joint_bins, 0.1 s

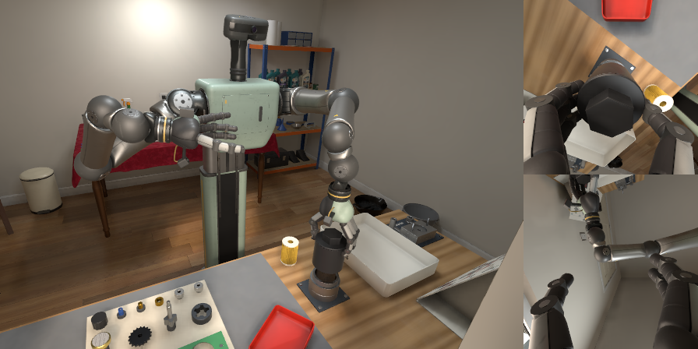R joints 33 59 5 114 -63 36 -13, 511 -209 497, 27 95 -13, -96 28 8, 113, tips 0 -67 145, 23 64 147, 0 64 147, -23 102 129. L joints 101 2 -111 56 -79 20 173, 646 40 197, 2 0 -100, -88 -48 -2, 84, tips 0 51 144, 23 -46 146, 0 -51 146, -23 -43 146. Torso joints 769. Base. Camera 1136 -472 710, -80 44 -42, 46 88 5

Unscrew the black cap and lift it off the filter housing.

141 129 112 124 125 128 112 194 128 129 128 128 125 128 128 125 128 128 128 128 137 138 128 145 130 124 130 139 128 128 128 128 128 128 128 128 128 128 128 128 128 128 128 128
